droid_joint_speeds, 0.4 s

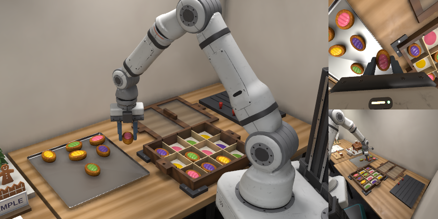R joints 54 33 107 0 40 46, 368 -416 93, 0 0 -100, -99 17 0, 39. Torso joints 540. Base. Camera 611 861 869, -25 -85 -46, -96 27 1

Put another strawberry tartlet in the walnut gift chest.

[0.41, -0.20, 0.41, 0.00, -0.24, -1.03, 0.66, 0.000, 0.000, 0.000, 0.000]
